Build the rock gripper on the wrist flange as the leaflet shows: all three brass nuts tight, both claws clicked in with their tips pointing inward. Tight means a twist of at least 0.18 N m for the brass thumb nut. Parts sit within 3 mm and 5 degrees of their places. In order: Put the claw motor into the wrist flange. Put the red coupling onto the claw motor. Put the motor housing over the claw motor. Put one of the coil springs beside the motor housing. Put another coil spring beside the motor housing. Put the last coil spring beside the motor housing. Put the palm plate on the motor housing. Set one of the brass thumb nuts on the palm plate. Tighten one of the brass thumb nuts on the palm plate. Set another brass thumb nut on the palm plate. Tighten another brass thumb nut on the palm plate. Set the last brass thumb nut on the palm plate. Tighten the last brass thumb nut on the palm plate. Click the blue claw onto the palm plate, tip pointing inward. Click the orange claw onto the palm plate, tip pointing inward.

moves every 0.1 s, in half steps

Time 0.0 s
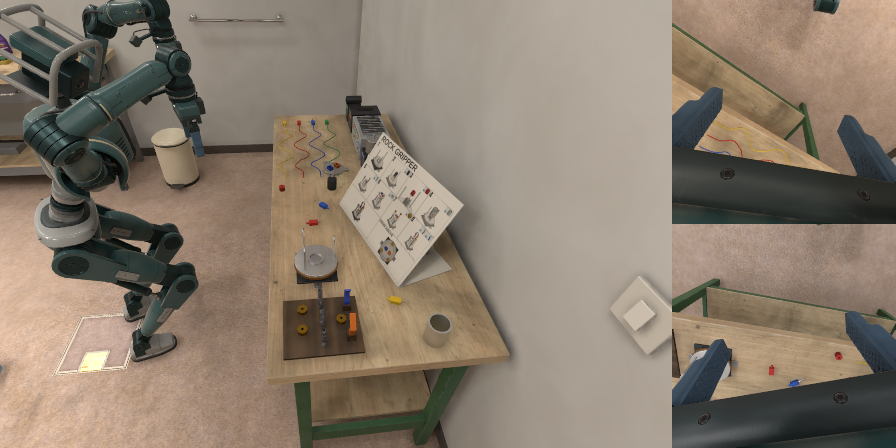C541 R408625469500600499450500586110e362592414 L370613551500600500450500587110e307576586

hold
B501499499
B503497496
B506494493
B508490489
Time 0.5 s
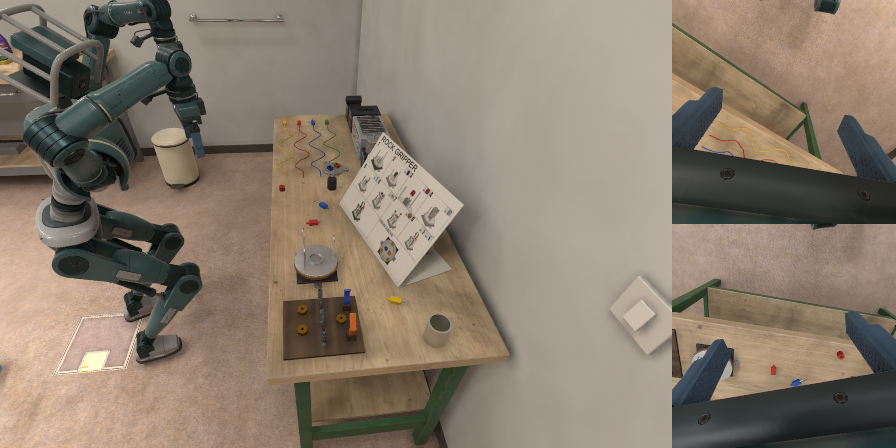C541 R409625468500600499450500587110e362592413 L372613550500600500451500587110e309576585

B511486485
B514483481
B517480478
B519477475
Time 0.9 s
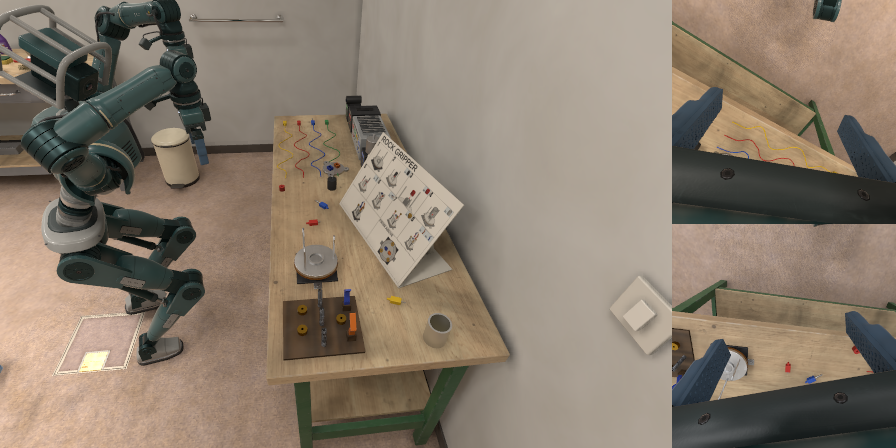C541 R414625459500600499455500589110e365592407 L382613542500600500456500590110e321576581

B521474472
B524471468
B526469465
B528467463
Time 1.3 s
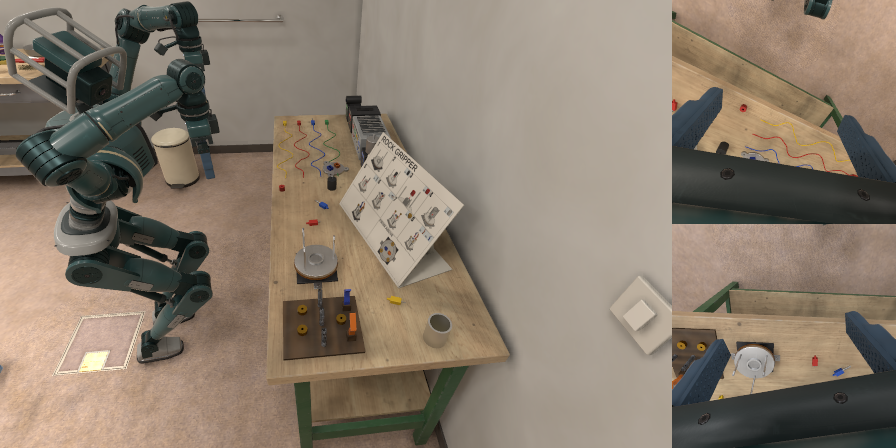C541 R424625443500600500463500593110e370592395 L399613529500600500464500593110e341576573

B529464461
B530462459
B531461458
B533460456
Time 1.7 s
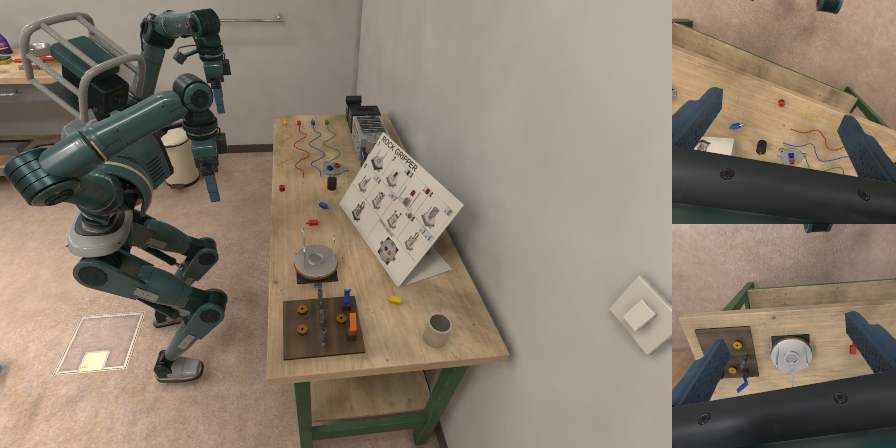C541 R433625420500600500474500597110e375592379 L419613509500600500475500597110e367576560

B534458454
B533458454
B533457454
B534457454
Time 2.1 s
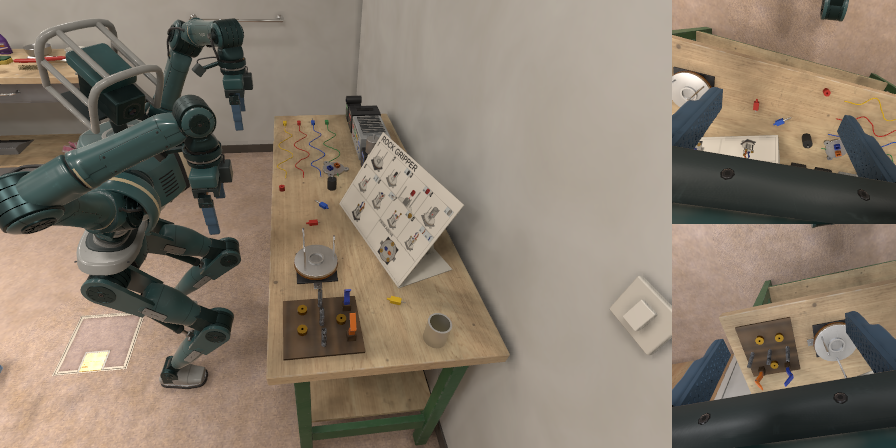C541 R441625394500600500487500599110e377592361 L439613484500600500488500599110e394576541

B534458454
B534458454
B533459455
B532460456
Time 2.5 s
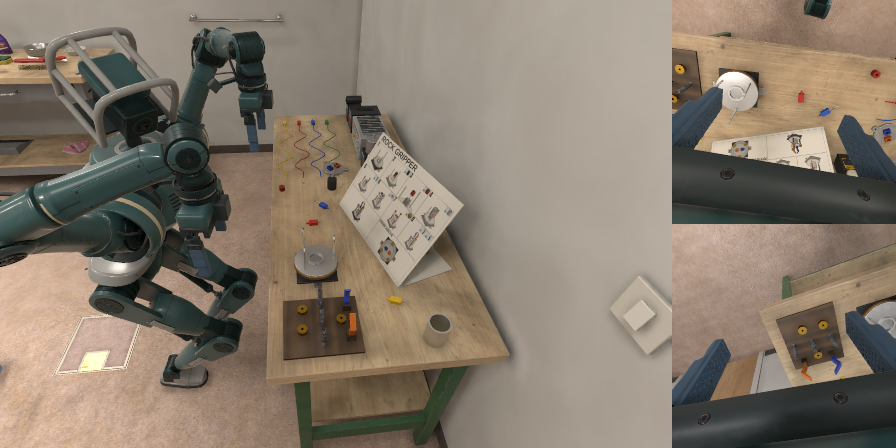C541 R446625366500600500501500600110e378592343 L455613456500600501501499600110e418576518

B531461457
B531462458
B529464461
B527467464
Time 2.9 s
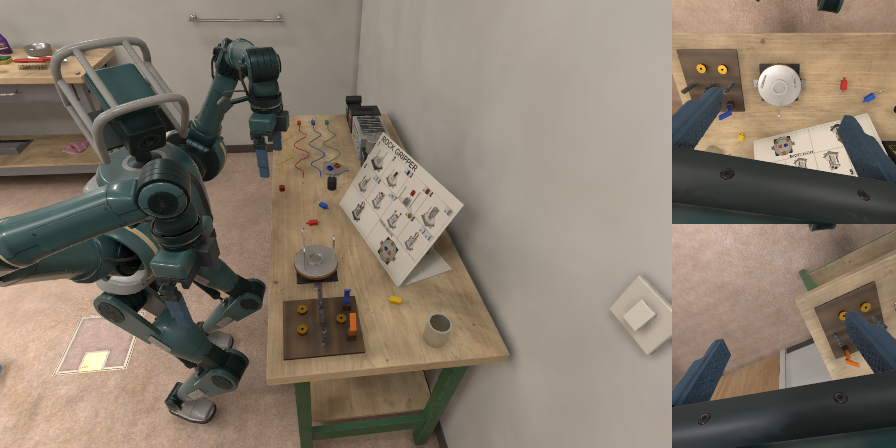C541 R446625341500600500513500599110e376592326 L466613429500600501513499599110e437576496

B525469466
B524471468
B522474471
B519477475
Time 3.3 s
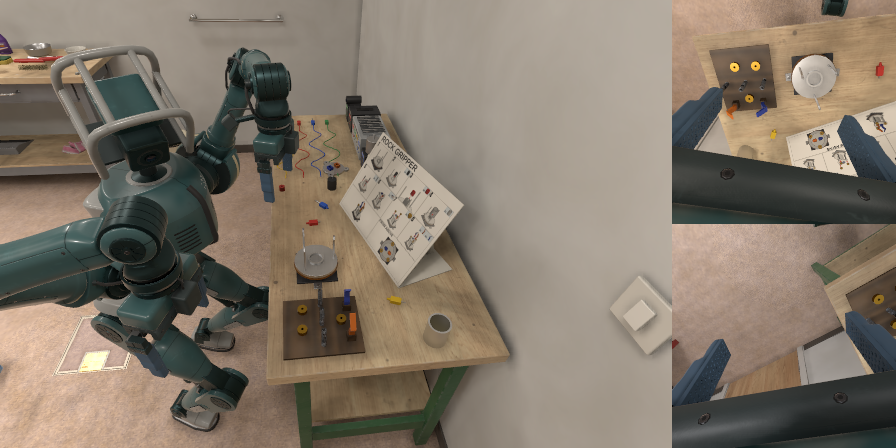C541 R445625322500600500522500598110e374592313 L473613407500600501523499597110e450576476

B517480478
B514483481
B511487485
B508490489
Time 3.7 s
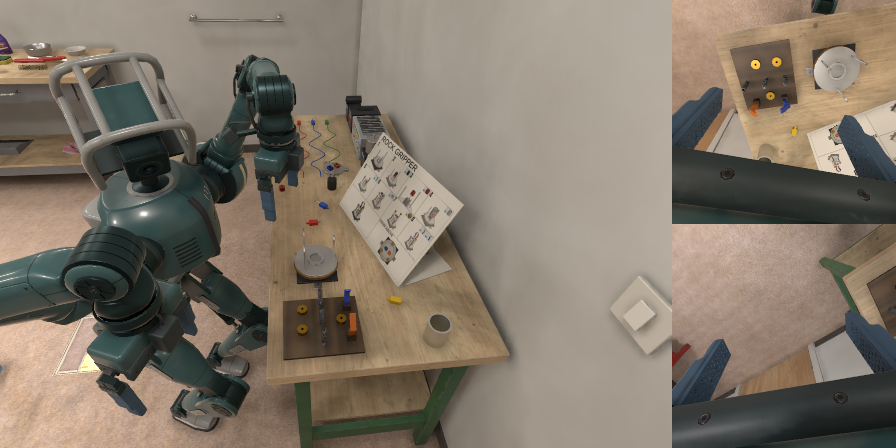C541 R443625310499600500527500596110e371592306 L476613394500600501528499596110e457576464

B506494493
B503497496
hold
hold
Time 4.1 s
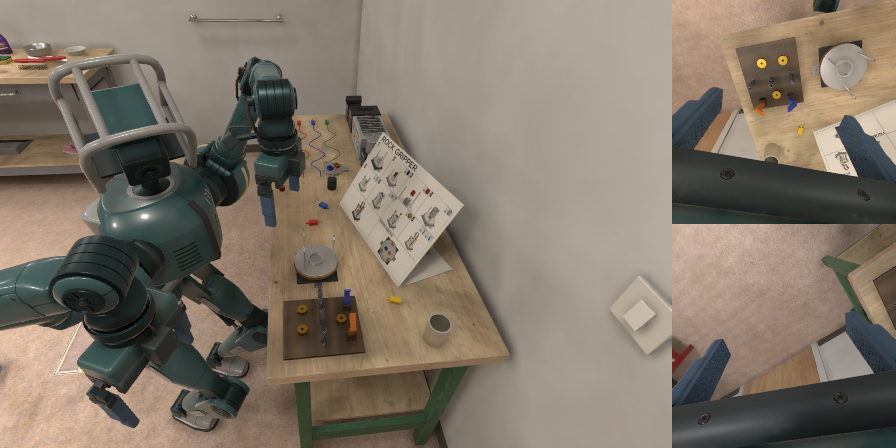C541 R442625308499600500529500596110e371592304 L476613391500600500529500596110e459576461

hold
hold
E504500
E521502
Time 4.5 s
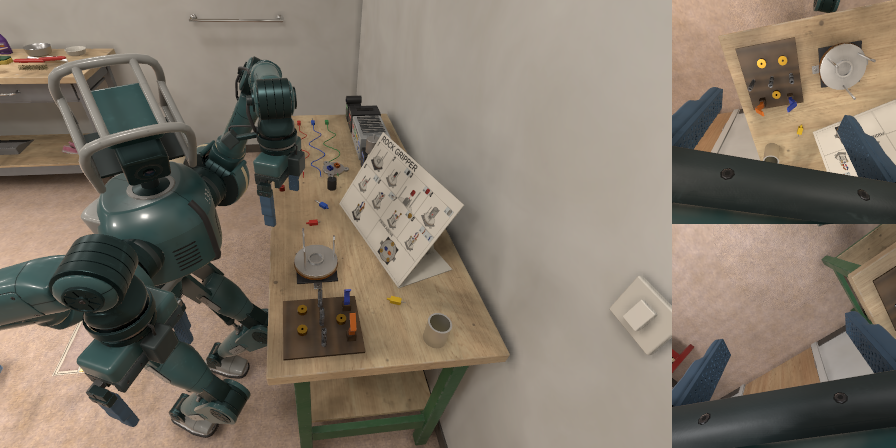C541 R442625308499600500529500596110e371592304 L476613391500600500529500596110e459576462

E550505
E586509
E617512
E638514
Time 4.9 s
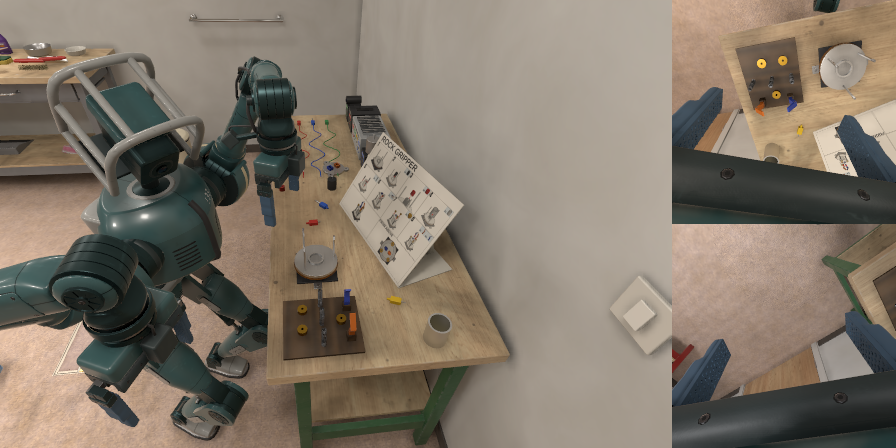C541 R442625308499600500529500596110e371592304 L476613391500600500529500596110e459576462

E646514
E640514
E619512
E588509
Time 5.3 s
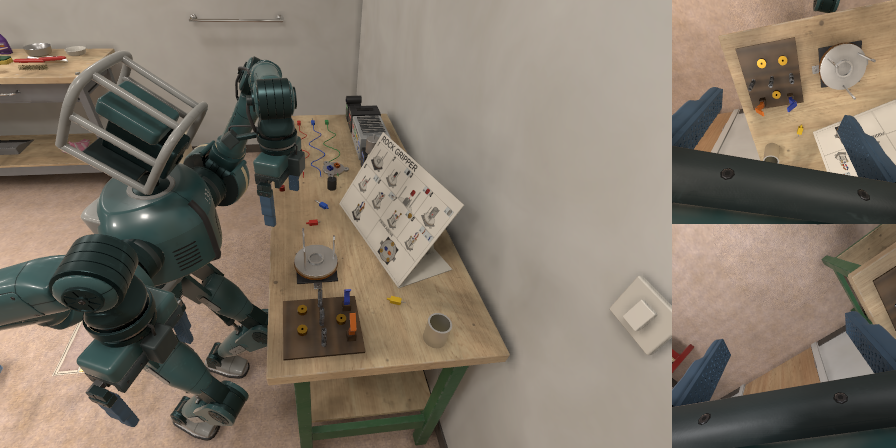C541 R442625308499600500529500596110e371592304 L476613391500600500529500596110e459576462

hold
hold
hold
hold
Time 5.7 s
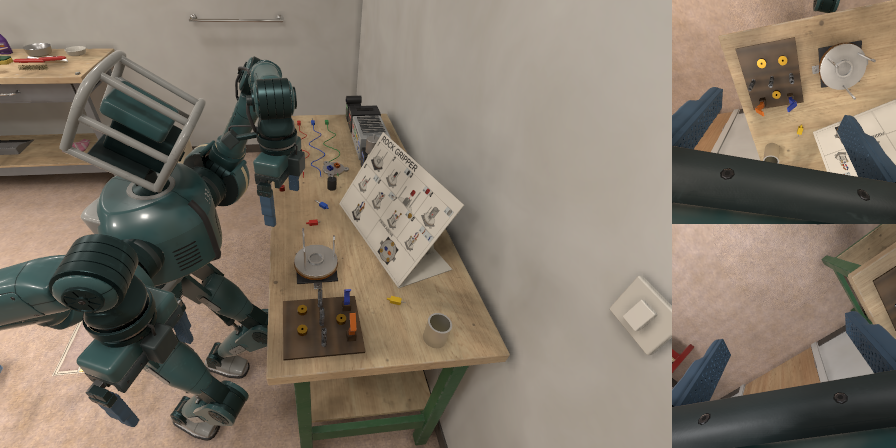C541 R442625308499600500529500596110e371592304 L476613391500600500529500596110e459576462

hold
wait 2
L504514520500498500460
L509530545500494500460
L515546571500492500460
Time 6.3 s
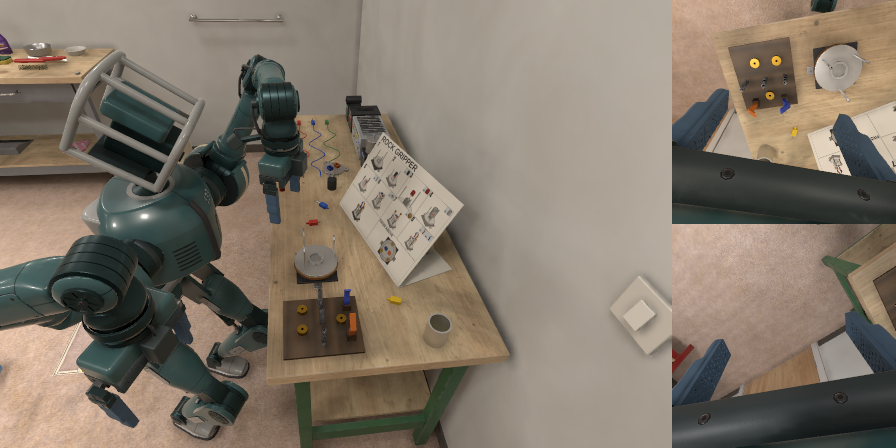C541 R442625308499600500529500596110e371592304 L477617397500600500527500596095e460577466

L518556586500490500460e507510593
L517562594500488502464e515522599
L517564596500488500500e523536600
L519564596500488500500e523544598
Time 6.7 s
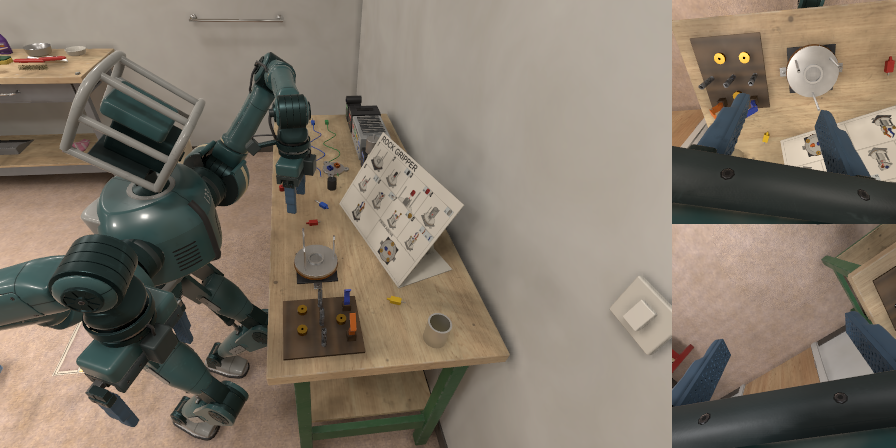C541 R442625308500600500529500596110e371592304 L481630416500600500519500598059e463581487

L519564596500488500500e523556596
L519564596502488500500
L519564596502490500500
L517564598502490502500
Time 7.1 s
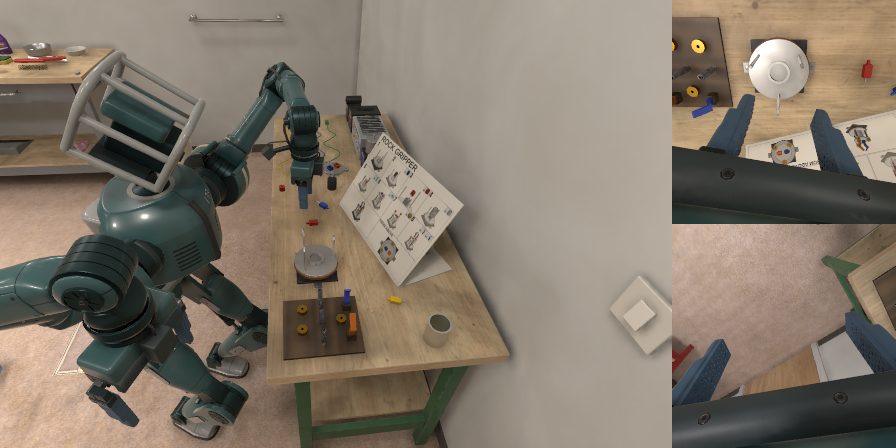C541 R442625308500600500529500596110e371592304 L485644436500600500511500599055e466593506

L517562596500488502500e499580588
L519564596500488500500
L519564596502488500500
L517564596502490500500
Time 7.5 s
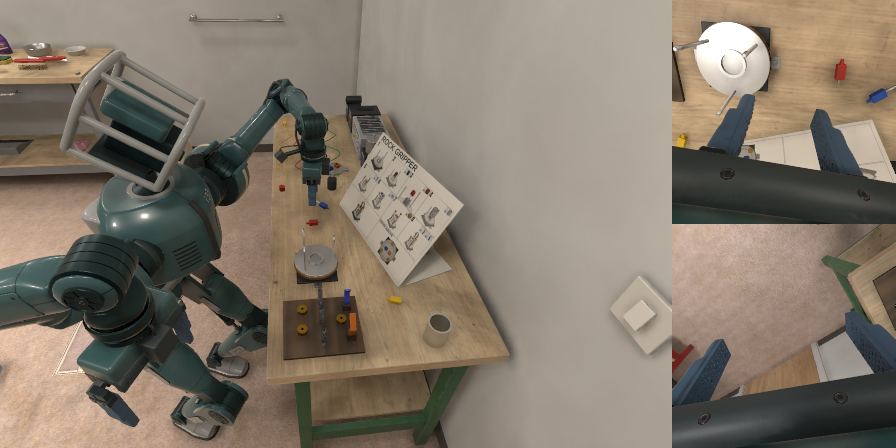C541 R442625308500600500529500596110e371592304 L489657456500600500502500600055e464611524

L519564596502488500500
L519562598502488500500
L519558600502488500500
L518552602500488500500
